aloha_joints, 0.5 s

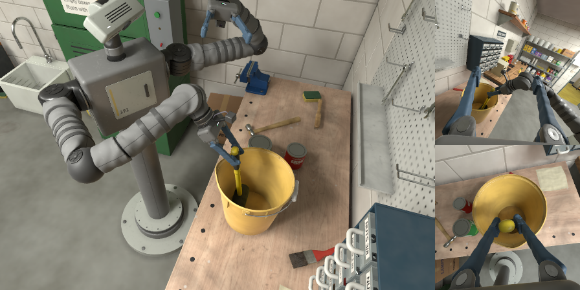R joints 94 7 -72 95 -144 102 18, 561 146 326, 49 36 -80, 60 -80 0, 30. L joints 72 76 4 138 -109 86 26, 350 253 619, 86 -51 -7, -49 -85 18, 124. Camera 997 -255 1045, -53 39 -75, 58 81 1
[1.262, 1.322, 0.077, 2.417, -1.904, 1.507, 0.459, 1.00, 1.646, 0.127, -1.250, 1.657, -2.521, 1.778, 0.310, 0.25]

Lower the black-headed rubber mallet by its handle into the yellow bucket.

[1.264, 1.322, 0.076, 2.417, -1.904, 1.508, 0.459, 1.00, 1.594, 0.141, -1.293, 1.696, -2.551, 1.736, 0.356, 0.17]
